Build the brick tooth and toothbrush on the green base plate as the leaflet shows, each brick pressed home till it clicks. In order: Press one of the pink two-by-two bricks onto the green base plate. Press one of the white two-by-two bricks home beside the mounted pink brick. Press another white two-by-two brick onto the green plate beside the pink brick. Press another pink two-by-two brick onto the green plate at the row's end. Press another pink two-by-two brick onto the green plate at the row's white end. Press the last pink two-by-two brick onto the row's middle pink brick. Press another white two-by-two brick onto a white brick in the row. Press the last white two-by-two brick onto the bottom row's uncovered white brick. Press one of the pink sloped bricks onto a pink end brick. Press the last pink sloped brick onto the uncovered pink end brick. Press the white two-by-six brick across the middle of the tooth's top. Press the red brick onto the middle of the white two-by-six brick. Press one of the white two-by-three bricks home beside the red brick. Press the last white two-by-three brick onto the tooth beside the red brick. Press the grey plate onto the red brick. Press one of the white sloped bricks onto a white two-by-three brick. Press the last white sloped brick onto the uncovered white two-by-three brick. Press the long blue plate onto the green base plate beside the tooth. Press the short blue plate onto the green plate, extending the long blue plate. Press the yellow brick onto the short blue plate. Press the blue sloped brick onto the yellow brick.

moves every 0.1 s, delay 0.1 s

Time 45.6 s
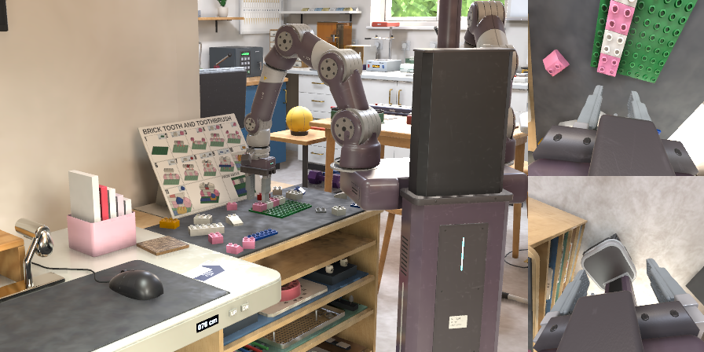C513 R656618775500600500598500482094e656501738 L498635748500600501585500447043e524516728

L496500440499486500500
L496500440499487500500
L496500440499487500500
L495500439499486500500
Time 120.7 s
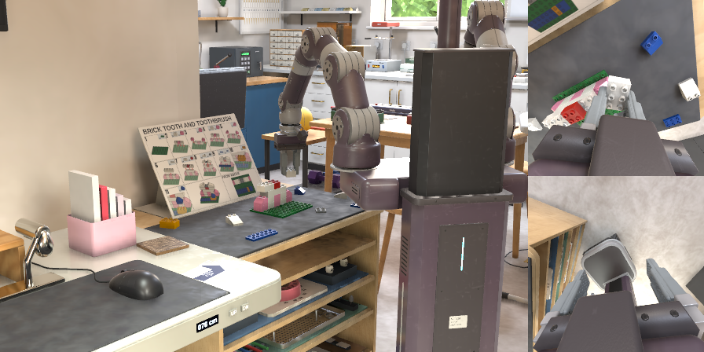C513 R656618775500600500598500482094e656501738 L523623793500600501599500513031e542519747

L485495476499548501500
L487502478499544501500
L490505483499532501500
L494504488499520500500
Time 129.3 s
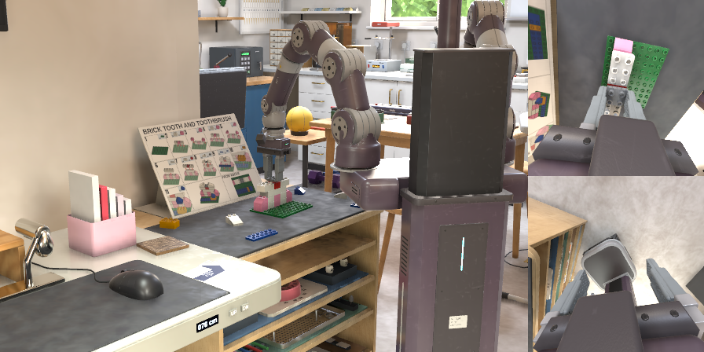C513 R656618775500600500598500482094e656501738 L510625774500600500579500438031e535514737

L501508499
L501509499
hold
hold
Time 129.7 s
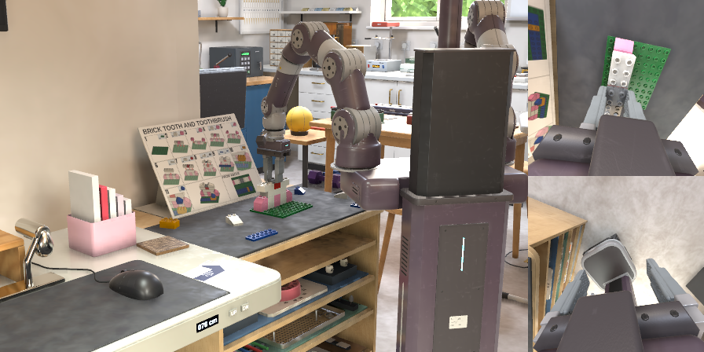C513 R656618775500600500598500482094e656501739 L510626774500600500579500438031e535515737

L500504499
L501500499
L501499499
hold
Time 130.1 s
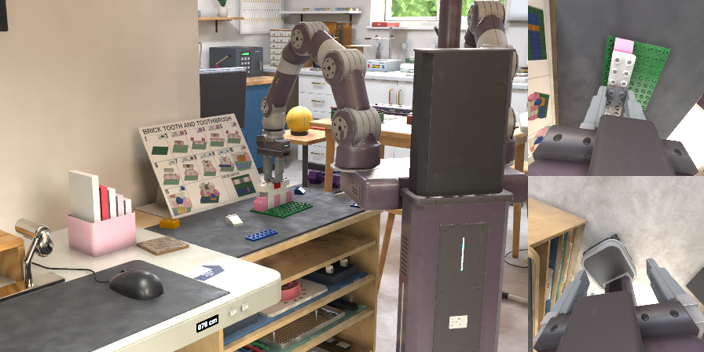C513 R656618775500600500598500482094e656501738 L510626774500600500579500438031e535515737

hold
L500499499499500500512
hold
hold
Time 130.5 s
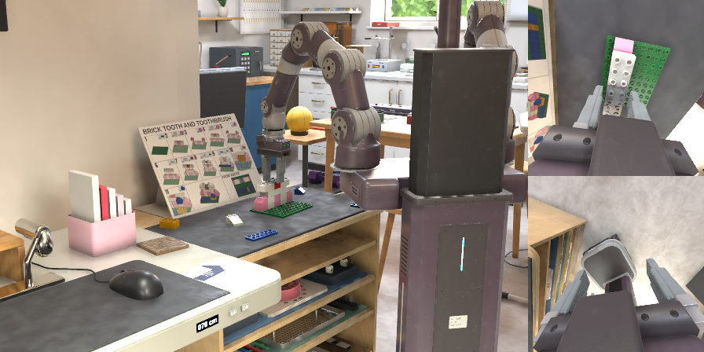C513 R656618775500600500598500482094e656501738 L510626774500600499579500438043e535515737

L501499499
L501498499
L499493498500498500500
L497486494500495500500
L490481483501488500500
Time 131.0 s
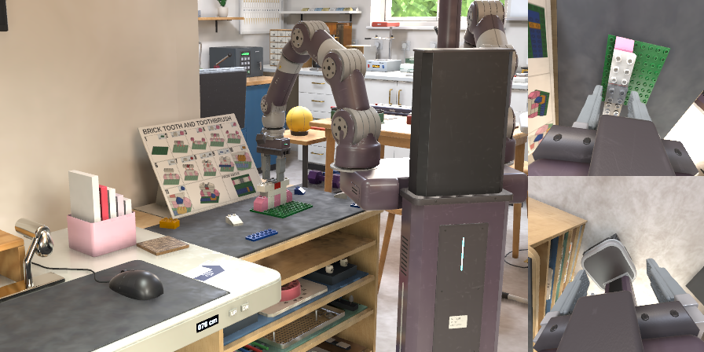C513 R656618775500600500598500482094e656501738 L510623773500600499581500441043e535513736

L482481472501478500505
L474491460500469499500
L468503452500463499500
L466518449500460500500
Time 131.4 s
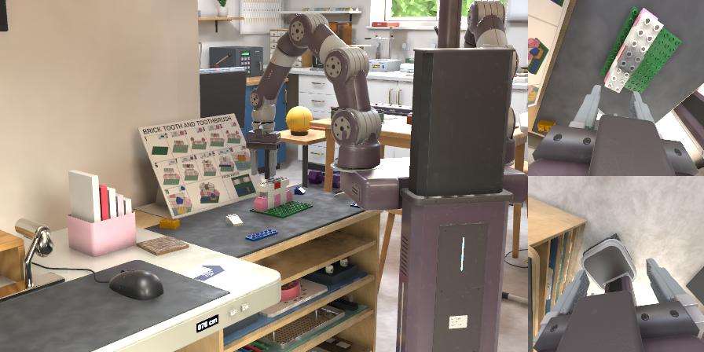C513 R656618775500600500598500482094e656501738 L501619761501600501596499473048e533509728

L466529448499459501500
L467534451499460501500
L470533455499464501500
L478526465499473501500
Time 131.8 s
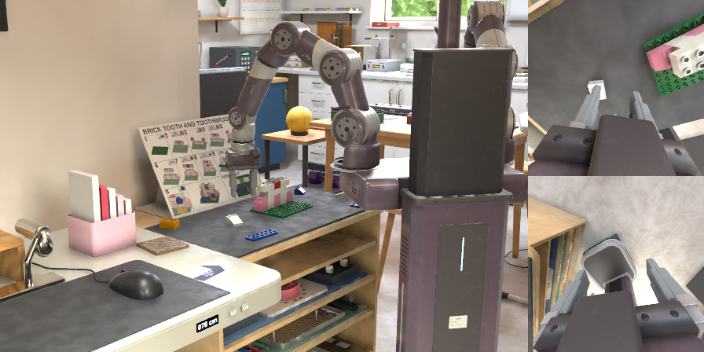C513 R656618775500600500598500482094e656501739 L486631740501600501595499531048e521514721

L486516477499483501500
L494507489499492501500
hold
L501500499
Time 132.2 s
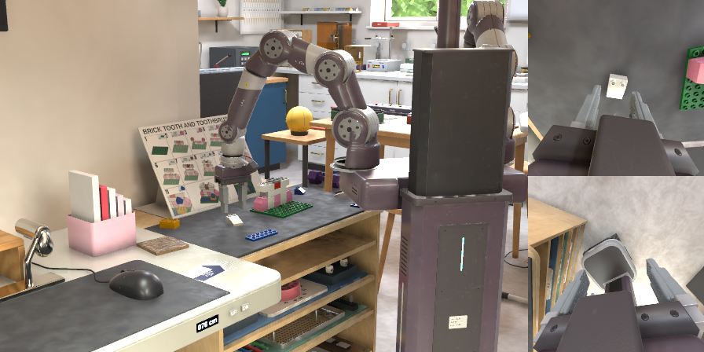C513 R656618775500600500598500482094e656501739 L481637732500600500586500551048e513520717

hold
hold
hold
L501504501
L501510502
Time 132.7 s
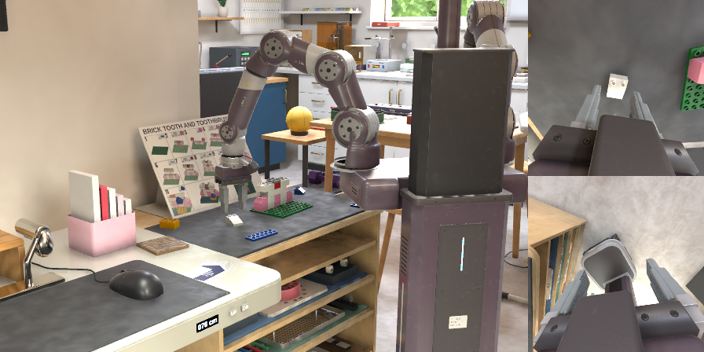C513 R656618775500600500598500482094e656501739 L481637732500600500586500551048e513520717

L500516502
L500518501501500500500
L500514500
L501506499500499500472
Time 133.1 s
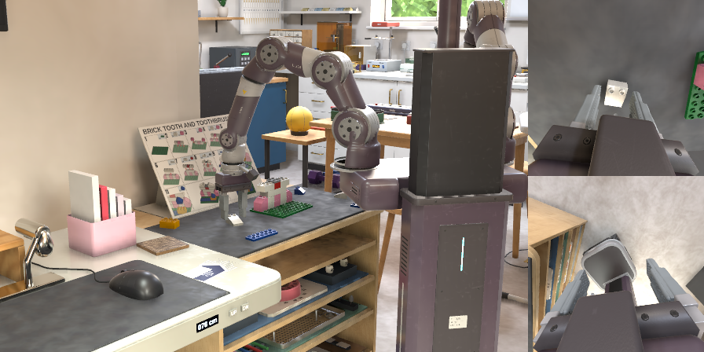C513 R656618775500600500598500482094e656501738 L481644733500600500586500551048e510525719

hold
L501499500
hold
L501498500500501501490
